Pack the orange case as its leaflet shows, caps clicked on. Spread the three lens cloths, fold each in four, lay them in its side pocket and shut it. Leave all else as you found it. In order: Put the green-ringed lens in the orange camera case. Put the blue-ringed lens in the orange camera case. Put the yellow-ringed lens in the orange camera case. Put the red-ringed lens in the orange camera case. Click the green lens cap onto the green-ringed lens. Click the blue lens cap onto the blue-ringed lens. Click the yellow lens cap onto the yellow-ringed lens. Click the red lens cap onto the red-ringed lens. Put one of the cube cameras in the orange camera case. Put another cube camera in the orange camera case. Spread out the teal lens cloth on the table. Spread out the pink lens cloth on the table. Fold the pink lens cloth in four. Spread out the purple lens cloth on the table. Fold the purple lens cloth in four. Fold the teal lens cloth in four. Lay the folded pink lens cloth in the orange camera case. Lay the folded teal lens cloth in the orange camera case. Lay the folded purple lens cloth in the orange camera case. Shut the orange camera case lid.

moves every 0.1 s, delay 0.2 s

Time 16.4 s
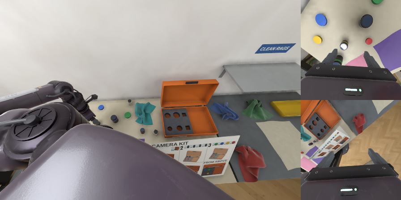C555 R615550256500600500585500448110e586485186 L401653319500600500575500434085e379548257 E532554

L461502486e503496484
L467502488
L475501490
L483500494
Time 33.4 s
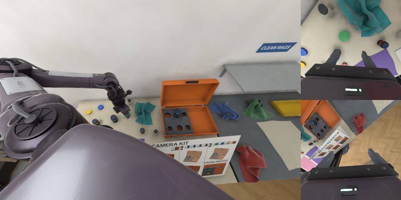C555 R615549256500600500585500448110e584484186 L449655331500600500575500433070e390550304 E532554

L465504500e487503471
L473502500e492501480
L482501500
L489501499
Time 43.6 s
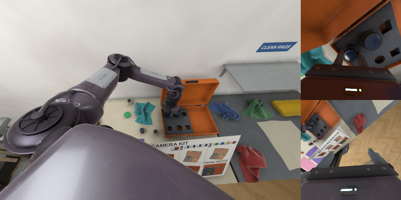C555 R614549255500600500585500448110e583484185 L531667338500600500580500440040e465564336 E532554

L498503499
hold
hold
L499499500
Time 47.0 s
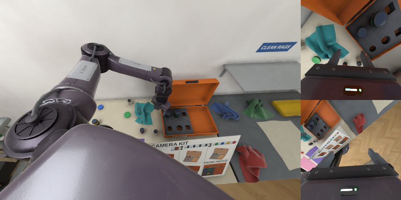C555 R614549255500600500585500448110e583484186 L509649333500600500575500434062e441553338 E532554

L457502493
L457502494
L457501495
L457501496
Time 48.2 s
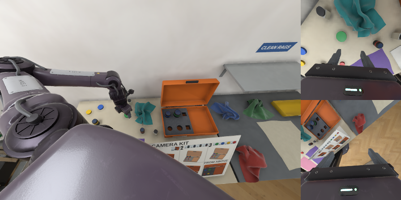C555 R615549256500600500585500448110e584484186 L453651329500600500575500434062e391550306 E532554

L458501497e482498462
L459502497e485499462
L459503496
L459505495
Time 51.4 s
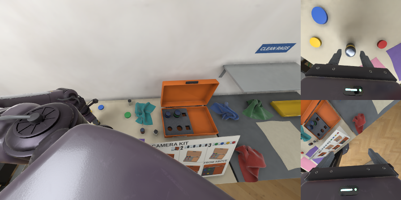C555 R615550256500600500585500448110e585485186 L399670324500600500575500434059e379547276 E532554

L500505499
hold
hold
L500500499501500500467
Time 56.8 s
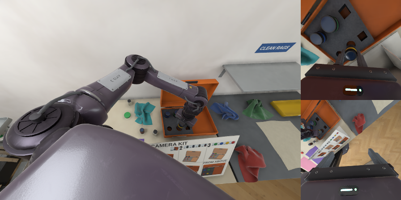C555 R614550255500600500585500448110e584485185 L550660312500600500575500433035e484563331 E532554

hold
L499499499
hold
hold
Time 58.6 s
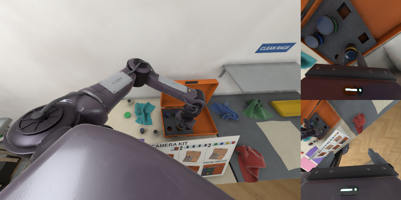C555 R614550255500600500585500448110e584485185 L550664313500600500575500433035e484565330 E532554

L499504500
L499504500
L499504500
L499504499
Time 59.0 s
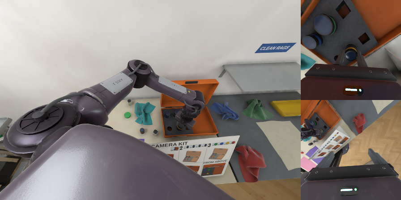C555 R614550255500600500585500448110e584485185 L550666313500600500575500433035e485566330 E532554

L498504499
L498504500
L498504500
L499504500
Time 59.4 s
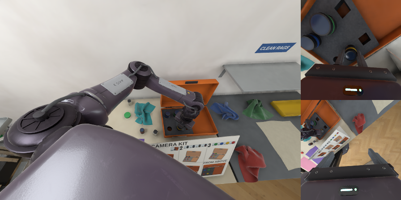C555 R614550255500600500585500448110e584485185 L550668313501600500575500433035e485567329 E532554

L499504500
L498504499
L498504499e504500498
L499503500
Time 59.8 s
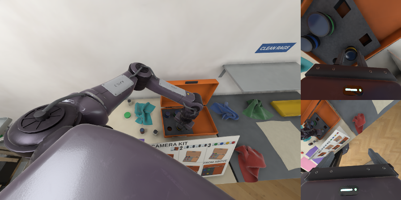C555 R614550255500600500585500448110e584485185 L550671313500600500575500433035e485568329 E532554

hold
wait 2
L499499499500500500517
hold
hold
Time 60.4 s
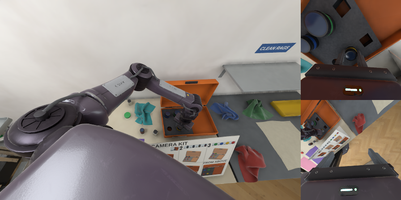C555 R614550255500600500585500448110e584485185 L550672313500600500575500433035e486568328 E532554

L498499500
hold
hold
L499498500
L499496500
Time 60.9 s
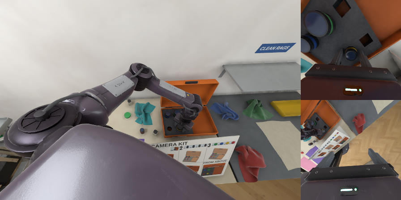C555 R614550255500600500585500448110e584485185 L550672313500600500575500433052e486568328 E532554

L499491499
L498485499
L499482500
L499481500
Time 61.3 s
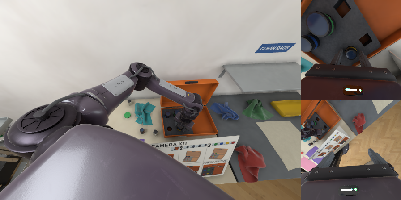C555 R614550255500600500585500448110e584485185 L550669313500600500574500433052e485566329 E532554

L498483499
L498488499
L499493500
hold
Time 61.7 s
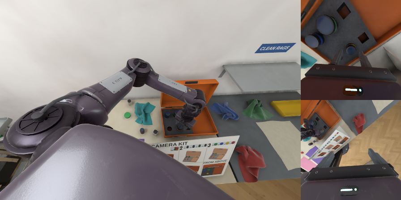C555 R614550255500600500585500448110e584485185 L550662313500600500575500433052e484563331 E532554

hold
hold
L495499499500500500504
L491498499
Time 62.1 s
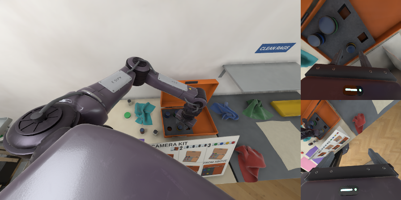C555 R614550255500600500585500448110e584485185 L550661313500600500575500433052e484563331 E532554

L484496499
L477494499e484494508
L469493499
L462493499
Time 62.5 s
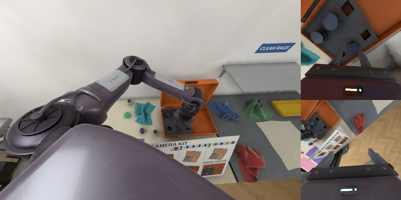C555 R614550255500600500585500448110e584485185 L544659313500600500575500433056e478562333 E532554

L460494498
L460495497
L460498497
L459500497e468496503
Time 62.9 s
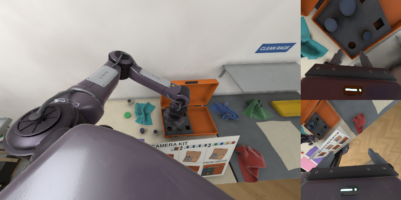C555 R614550255500600500585500448110e584485185 L527657312501600500575500433056e464560337 E532554

L459501496
L460501496
L460502496
L460502497
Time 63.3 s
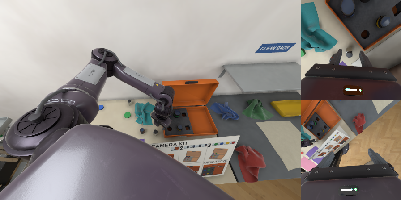C555 R614550255500600500585500448110e584485185 L509657311501600500575500433056e447559338 E532554

L460504497
L462507497
L468507498
L475506498e479497492
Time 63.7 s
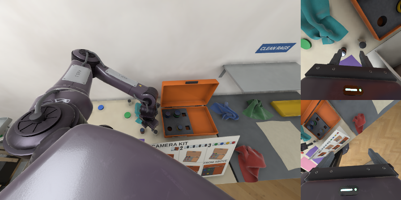C555 R614550255500600500585500448110e584485185 L492659309500600500575500433056e430558335 E532554

L483504498
L490502499
hold
hold
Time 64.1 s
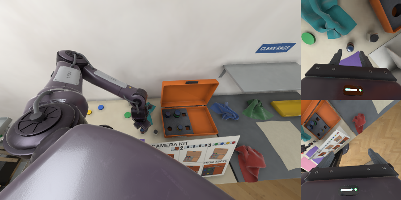C555 R614550256500600500585500448110e585485186 L484661309500600500575500433056e422557332 E532554

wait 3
L500500499
hold
hold
L500501499
L500504499
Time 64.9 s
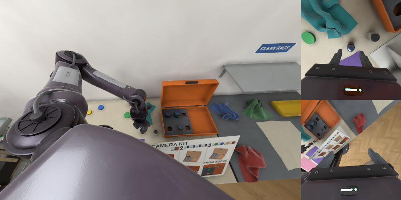C555 R614550255500600500585500448110e584485185 L484661309500600500575500433056e422558332 E532554

L499508499
L499512500500499501500
L500517500
L500520499
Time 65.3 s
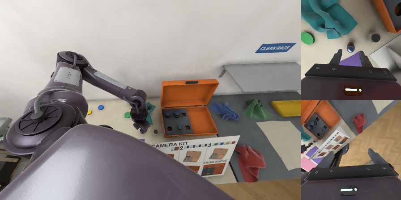C555 R614550256500600500585500448110e584485185 L484664309500600500575500434056e424559333 E532554

L499517499
L499513499
L500509499
L499505499
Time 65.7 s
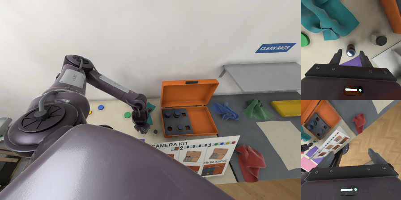C555 R614550255500600500585500448110e584485185 L484672309499600500575500434056e426563333 E532554

L500502500
hold
hold
L499499499501500500464
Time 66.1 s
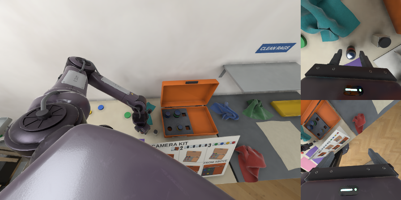C555 R614550255500600500585500448110e584485185 L485674309499600500575500434056e426564333 E532554

hold
hold
hold
hold
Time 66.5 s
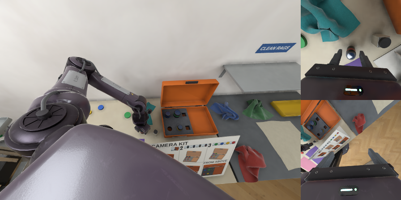C555 R614550255500600500585500448110e584485185 L484674309499600501575501434056e426564333 E532554

hold
hold
hold
hold
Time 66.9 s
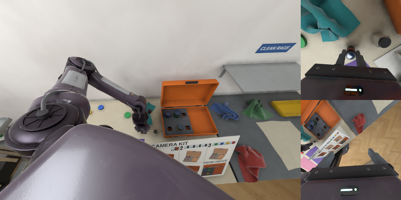C555 R614550255500600500585500448110e584485185 L484674309499600501575501434031e426564333 E532554

hold
L500496499
L500492499
L501485500
L501477501499500500500e498488501
L503470501e497485502
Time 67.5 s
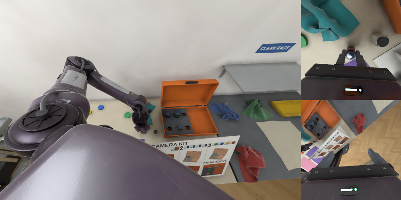C555 R614550255500600500585500448110e584485185 L485671309499600501575501434031e426563333 E532554

L506468502500500499500e498484502
L513472503
L520479504
L529487505
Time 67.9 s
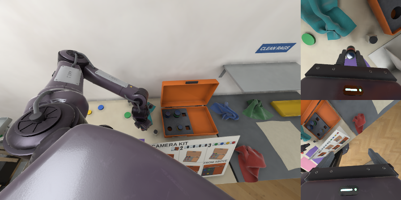C555 R614550255500600500585500448110e585485185 L488658310501600500575500434031e426556334 E532554

L535493506
L538497505
L538498504
L538499501
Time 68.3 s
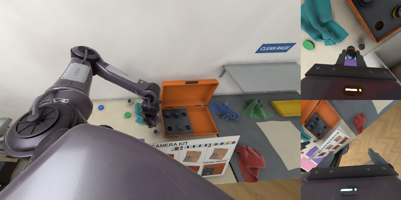C555 R614550256500600500585500448110e584485185 L503654313500600500575500434031e440556338 E532554

L538500498e540502502
L538500497e540500500
L538501496
L535505496
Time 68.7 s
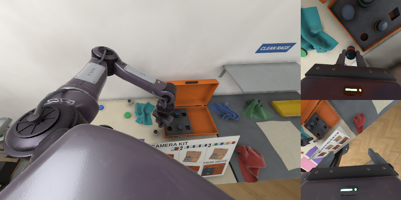C555 R614550255500600500585500448110e584485185 L520654313500600500575500434031e457557339 E532554

L528510496
L516514498
L505518499
L500515500
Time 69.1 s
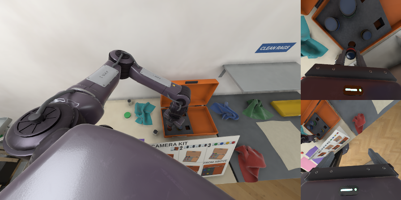C555 R614550255500600500585500448110e584485185 L532659312500600500575500434031e469561336 E532554

L499509500
L498504499
hold
L499499500
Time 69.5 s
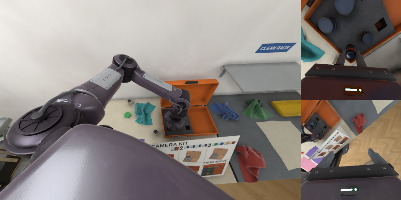C555 R614550255500600500585500448110e584485185 L533664312500600500575500434031e470563335 E532554

hold
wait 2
L498499500
hold
L498499500
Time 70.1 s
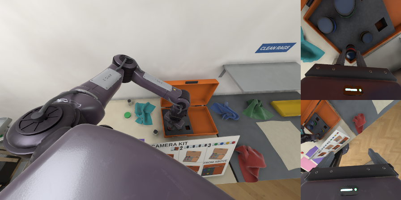C555 R614550255500600500585500448110e584485185 L533664312500600500575500434031e470563336 E532554

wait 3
L499500500
L499501500
L499502500
L499502500
L499502500
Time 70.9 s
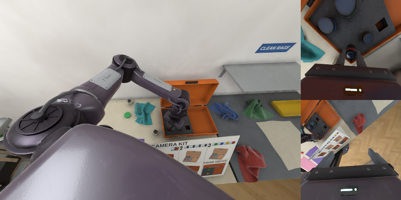C555 R614550255500600500585500448110e584485185 L533664312500600500575500434031e470564336 E532554

L498503499
L498505499
L499505499
L499504500
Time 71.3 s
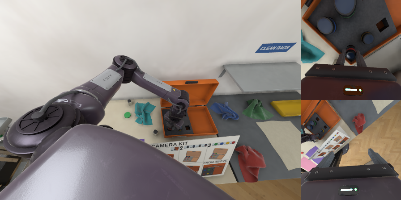C555 R614550255500600500585500448110e584485185 L533666312500600500575500434031e470565335 E532554

L499504500
L499505500
L498505499
L498504499
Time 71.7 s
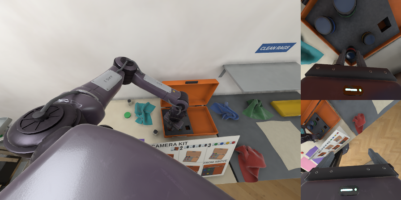C555 R614550255500600500585500448110e584485185 L533668312500600500575500434031e470566335 E532554

L499504499
L499504499
L499504500e504499499
L499505500
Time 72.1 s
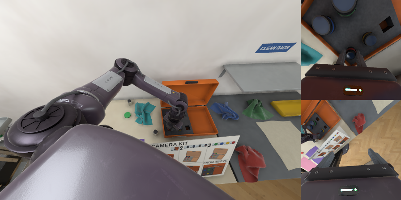C555 R614550255500600500585500448110e584485185 L533670312500600500575500434031e471567334 E532554

L499504500
hold
hold
hold
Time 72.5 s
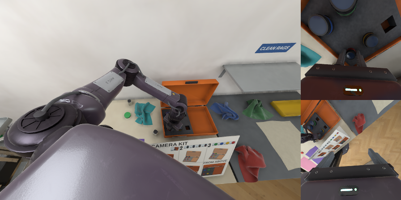C555 R614550255500600500585500448110e584485185 L533673312500600500575500434031e471568334 E532554

L499500499500501500513
hold
hold
hold
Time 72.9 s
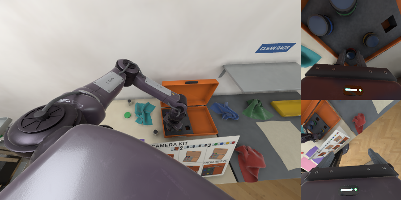C555 R614550255500600500585500448110e584485185 L533673312500600500575500433031e472568334 E532554

hold
hold
L498499500
L498496500
